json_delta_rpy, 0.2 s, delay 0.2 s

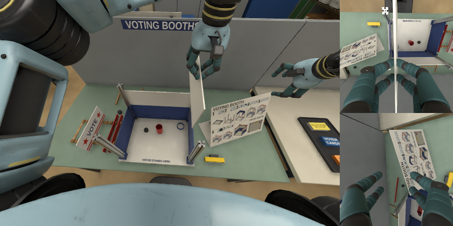R 487 -398 478, 52 -7 -85, -85 0 -52, 56, tips 19 -37 131, 19 36 131, -19 36 131, -19 -36 131. L 434 -68 556, 8 3 -100, 0 100 3, 0, tips 19 5 130, 19 -8 130, -19 -8 131, -19 5 130. Base. Camera 124 2 779, 55 4 -83, 7 -100 0

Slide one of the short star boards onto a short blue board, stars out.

{"right": {"position": {"x": 0.1, "y": 0.4, "z": 0.1}}, "left": {"position": {"x": 0.6, "y": 0.2, "z": -16.5}}}
